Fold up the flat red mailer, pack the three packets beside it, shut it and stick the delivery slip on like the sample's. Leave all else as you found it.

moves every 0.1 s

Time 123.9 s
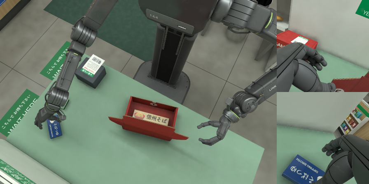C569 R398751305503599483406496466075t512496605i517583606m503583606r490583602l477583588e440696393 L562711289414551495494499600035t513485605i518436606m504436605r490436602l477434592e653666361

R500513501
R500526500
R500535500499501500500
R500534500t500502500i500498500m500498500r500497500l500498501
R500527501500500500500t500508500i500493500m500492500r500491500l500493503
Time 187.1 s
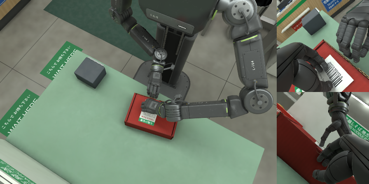C569 R522756346489574434489433426016t513525605i518554605m503553605r490554602l477556592e476715441 L517748329502599510589503455025t510479604i518441606m503441605r490441602l477440592e604681316

L508498525t507501501
L505491516
L502489508
L501490503t499500500
Lt497500500
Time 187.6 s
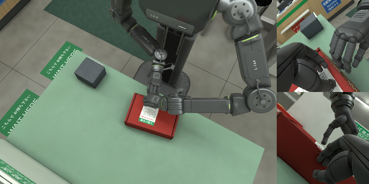C569 R522756346489574434489433426016t512525605i518554605m503553605r490554602l477556592e476715441 L518745334502599511589503455026t516480605i518441606m503441605r490441602l477440592e607681317

L500498501
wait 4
R501499502
R501499503
hold
R500500502
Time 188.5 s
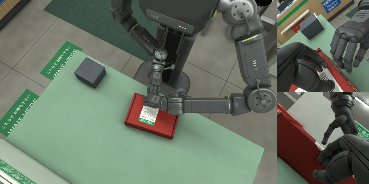C569 R522756346489574434489433426016t513525605i518554605m503553605r490554602l477556592e476715441 L518745334502599511589503455026t513480605i518441606m503441605r490441602l477440592e608680317

hold
hold
R502494508499498499500 L509486498500501500500
R501486516499496499500 L519474495501502501500
R486472521498494499500 L534467489502502501500
R466462522498495499500 L545469484502502501500
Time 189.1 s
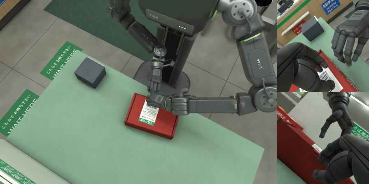C569 R522752350492574433491433427016t513525605i518554605m503553605r490554602l477556592e473714445 L523739332501599512589505454026t513480605i518441606m503441605r490441602l477440592e613676317

R446460518498498500500 L557473477
R435465513499502500500 L565477472501501499500
R427471505500505501500e447470513 L570480470500500498500
R425476499501506501500e448469507 L570482470499498499500
R431481495 L562485473
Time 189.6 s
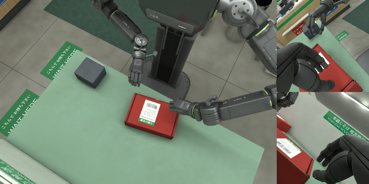C569 R496738354491574433490433427016t512525605i518554605m503553605r490554602l477556592e451702453 L549729321501599512588505453026t513480605i518441606m503441605r490441602l477440592e633662325

R442485494 L550488478499498500500
R462490496500501501500 L532493486499499499500
R480495498 L516496493
hold
hold
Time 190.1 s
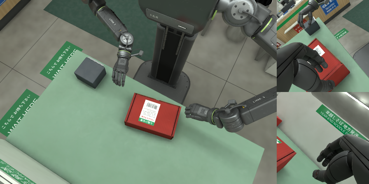C569 R481735352490574434489433427016t512525605i518554605m503553605r490554602l477556592e441695453 L562726315502599511589504455026t513480605i518441606m503441605r490441602l477440592e641655330

hold
hold
hold
hold
hold
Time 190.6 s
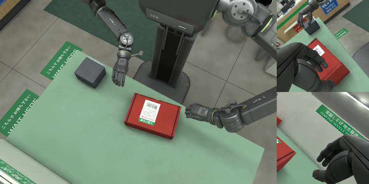C569 R481735352489574434489433427016t512525605i518554605m503553605r490554602l477556592e441695453 L562726315502599511589503455026t513480605i518441606m503441605r490441602l477440592e640655330

hold
hold
hold
hold
hold
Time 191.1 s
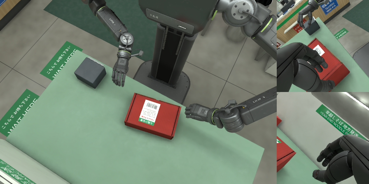C569 R481735352489574434489433427016t512525605i518554605m503553605r490554602l477556592e441695453 L562726315502599511589503455026t513480605i518441606m503441605r490441602l477440592e640655330

done
